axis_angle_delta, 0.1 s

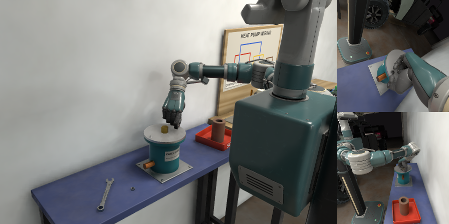R 507 -136 930, -1 0 -100, -56 83 0, 10, tips 17 29 106, 17 65 108, 6 43 74, -10 40 66, -21 40 59. Camera -198 606 1407, 66 -65 -38, -69 -72 2

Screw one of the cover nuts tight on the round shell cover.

position: -0.1 0.1 -0.1; rotation: 0.00 -0.01 1.00 25.0; gripper: 1.0; thumb: 0.0 0.0 0.0; index: 0.0 0.0 0.0; middle: 0.0 0.0 0.0; ring: 0.0 0.0 0.0; little: 0.0 0.0 0.0
